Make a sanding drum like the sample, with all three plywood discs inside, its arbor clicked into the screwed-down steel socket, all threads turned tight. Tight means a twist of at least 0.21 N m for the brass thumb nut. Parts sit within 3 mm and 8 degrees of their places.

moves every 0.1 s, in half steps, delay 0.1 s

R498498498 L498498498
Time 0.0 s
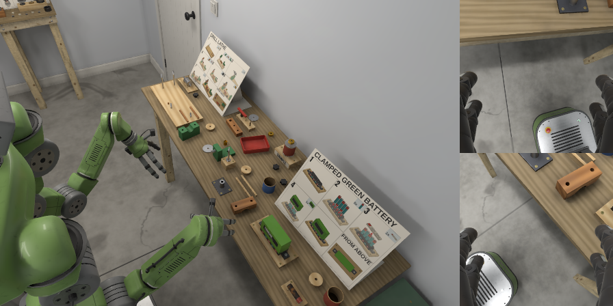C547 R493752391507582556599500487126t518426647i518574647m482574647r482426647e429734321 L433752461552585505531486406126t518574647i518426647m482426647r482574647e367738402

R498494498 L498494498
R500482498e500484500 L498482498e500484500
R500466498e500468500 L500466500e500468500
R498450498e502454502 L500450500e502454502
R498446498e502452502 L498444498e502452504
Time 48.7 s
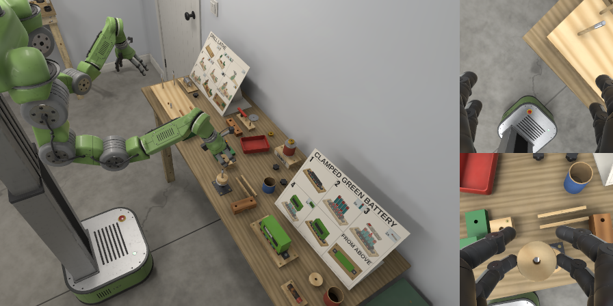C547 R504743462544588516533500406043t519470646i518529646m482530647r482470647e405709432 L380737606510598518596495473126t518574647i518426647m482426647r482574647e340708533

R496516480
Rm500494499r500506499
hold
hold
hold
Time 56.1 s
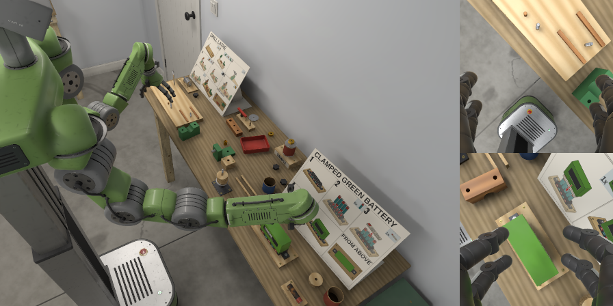C547 R557743392500591541600500499059t519462646i518538646m482538646r482462646e477694369 L424736550510598518597495475126t518574647i518426647m482426647r482574647e383708480

B510439502
R496498500 B510444502
B509448501
B508454501
B507461501
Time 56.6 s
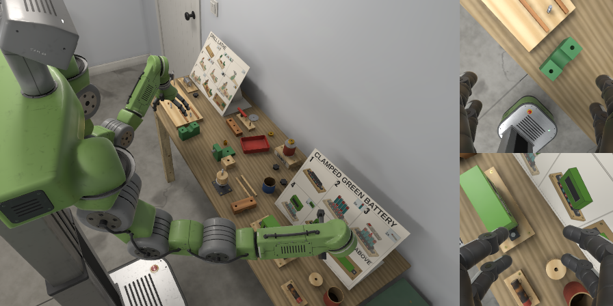C547 R576744369500591541600500499059t519462646i518538646m482538646r482462646e497694346 L442736527509598518597495475126t518574647i518426647m482426647r482574647e402708456

B506468501
B504475501
B503482501
B501490500
hold
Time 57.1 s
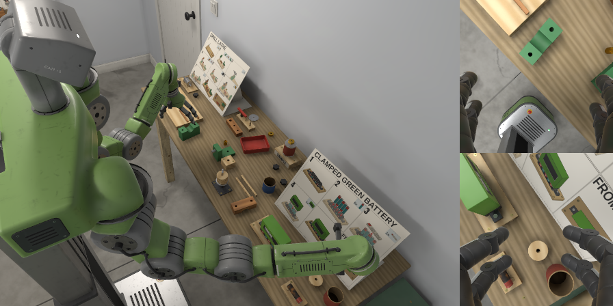C547 R585744359500591541600500499059t519462646i518538646m482538646r482462646e507694334 L450737516509598518597495476126t518574647i518426647m482426647r482574647e412708444

hold
hold
hold
hold
hold
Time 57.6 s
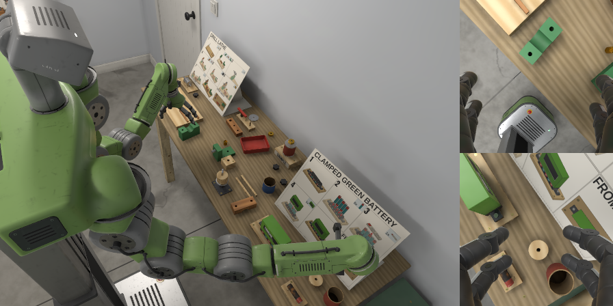C547 R584743359500591541600500499059t519462646i518538646m482538646r482462646e508694333 L450737517510598518597495475126t518574647i518426647m482426647r482574647e412708443

hold
hold
hold
hold
R498516500
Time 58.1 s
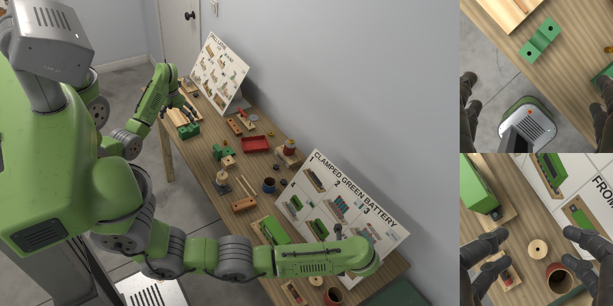C547 R585744359500591541600500499059t519462646i518538646m482538646r482462646e508694333 L450737516510598518597495475126t518574647i518426647m482426647r482574647e412708443

R498536498
R500564496
R499584494
R499596494
R498594496
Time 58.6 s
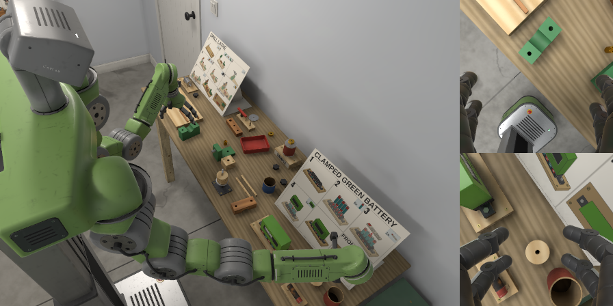C547 R585758358499591541600501499059t519462646i518538646m482538646r482462646e508698333 L450737516510598518597495475126t518574647i518426647m482426647r482574647e412708443

R498582498
R498568498t500503500i500497500m500497500r500503500e508504501
R498548498t500505500i500495500m500495500r500505500
R498532498
R498516500t500505500i500495500m500495500r500505500
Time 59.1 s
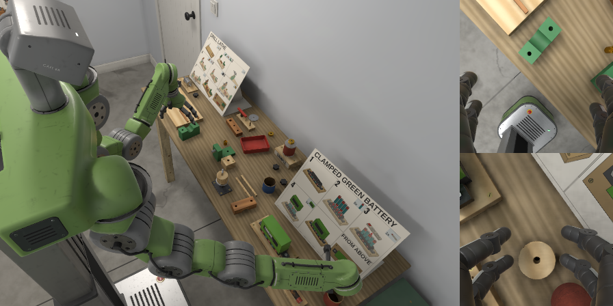C547 R585776358500591541600501500053t519466646i518535647m482535646r482465646e510701333 L450737516509598518597495476126t518574647i518426647m482426647r482574647e412708443

R496504500t500504500i500496500m500496500r500504500
Ri500495500m500495500r500504500
Rt500509498i500486497m500486497r500514497
Rt500501500i500498500m500498500r500502500
Ri500502500
